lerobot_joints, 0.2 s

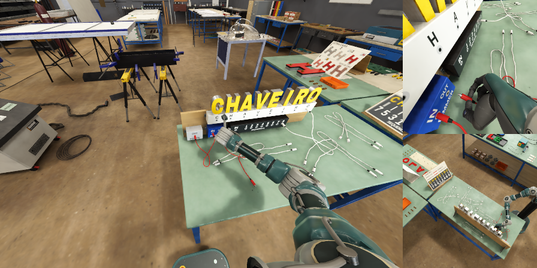R joints 38 38 -50 86 16 -79 145, 646 -259 47, 59 24 -77, 0 -95 -30, 1, tips 18 35 106, 20 55 109, 6 46 62, -10 43 56, -22 42 51. Torso joints 765. Base. Head -11 46. Camera 133 -20 668, 68 -14 -72, -20 -98 0
{"j1.pos": 38.5, "j2.pos": 38.4, "j3.pos": -49.6, "j4.pos": 86.1, "j5.pos": 15.8, "j6.pos": -79.1, "j7.pos": 144.7, "grip.pos": 1, "thumb_x.pos": 18.4, "thumb_y.pos": 34.6, "thumb_z.pos": 106.5, "index_x.pos": 20.3, "index_y.pos": 55.1, "index_z.pos": 108.6, "middle_x.pos": 6.2, "middle_y.pos": 45.6, "middle_z.pos": 62.1, "ring_x.pos": -10.4, "ring_y.pos": 42.8, "ring_z.pos": 55.8, "little_x.pos": -22.0, "little_y.pos": 42.0, "little_z.pos": 51.0, "t1.pos": 765.0, "forward.pos": 0.0, "left.pos": 0.0, "turn_left.pos": 0.0, "pan.pos": -11.5, "tilt.pos": 45.8}

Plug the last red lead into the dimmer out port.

{"j1.pos": 38.5, "j2.pos": 38.4, "j3.pos": -49.6, "j4.pos": 86.0, "j5.pos": 15.8, "j6.pos": -79.0, "j7.pos": 144.6, "grip.pos": 0, "thumb_x.pos": 19.8, "thumb_y.pos": 40.7, "thumb_z.pos": 103.2, "index_x.pos": 19.7, "index_y.pos": 49.5, "index_z.pos": 105.2, "middle_x.pos": 6.2, "middle_y.pos": 45.6, "middle_z.pos": 62.1, "ring_x.pos": -10.5, "ring_y.pos": 43.0, "ring_z.pos": 55.3, "little_x.pos": -21.5, "little_y.pos": 42.0, "little_z.pos": 51.2, "t1.pos": 765.0, "forward.pos": 0.0, "left.pos": 0.0, "turn_left.pos": 0.0, "pan.pos": -11.4, "tilt.pos": 45.8}
